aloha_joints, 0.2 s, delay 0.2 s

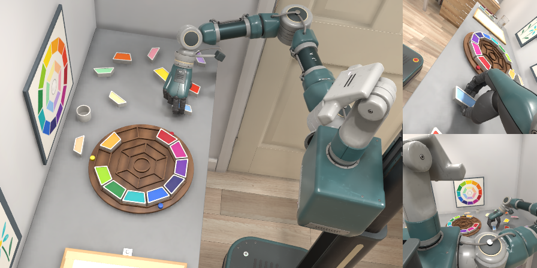R joints 105 70 -110 96 130 -69 -72, 478 -264 20, -1 1 -100, 4 100 1, 20, tips 16 27 124, 24 62 125, 7 61 125, -10 41 58, -22 41 53. Torso joints 574. Base. Camera 359 693 1181, 2 -60 -80, -98 -19 11
[1.827, 1.226, -1.920, 1.668, 2.268, -1.209, -1.264, 0.21, 0.016, 0.027, 0.124, 0.024, 0.062, 0.125, 0.007, 0.061, 0.125, -0.010, 0.041, 0.058, -0.022, 0.041, 0.053, 0.574, 0.000, 0.000, 0.000]

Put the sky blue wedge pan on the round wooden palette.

[1.897, 1.171, -1.923, 1.673, 2.302, -1.251, -1.229, 0.05, 0.016, 0.043, 0.120, 0.023, 0.055, 0.123, 0.006, 0.051, 0.121, -0.011, 0.042, 0.056, -0.021, 0.041, 0.052, 0.574, 0.000, 0.000, 0.000]
